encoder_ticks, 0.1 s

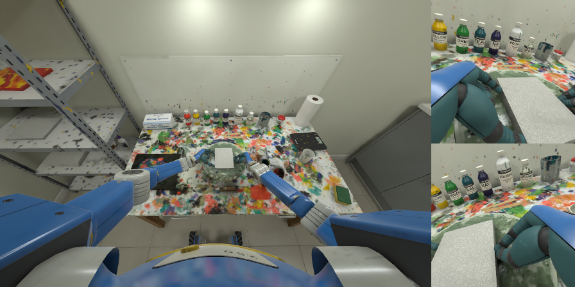R joints 18 23 -39 59 26 -6 77, 609 -121 79, 29 74 -61, 90 -43 -10, 0, tips 10 47 122, 16 52 126, 7 45 63. L joints 41 16 -80 31 25 24 102, 611 14 80, 1 -82 -57, -100 -1 0, 54, tips 11 1 124, 12 -94 125, 6 -43 73. Torso joints 827. Base. Head 0 52. Camera 128 0 851, 62 0 -79, 0 -100 0
2253,2305,1609,2715,2344,1984,2921,0,10,47,122,16,52,126,7,45,63,2516,2228,1134,2396,2328,2319,3210,54,11,1,124,12,-94,125,6,-43,73,827,0,0,2048,2047,2639

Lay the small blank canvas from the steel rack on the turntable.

2263,2296,1595,2701,2351,1996,2923,0,17,60,116,21,30,116,7,45,63,2522,2190,1123,2342,2325,2346,3224,52,15,-1,125,15,-93,125,6,-43,73,827,0,0,2048,2046,2639
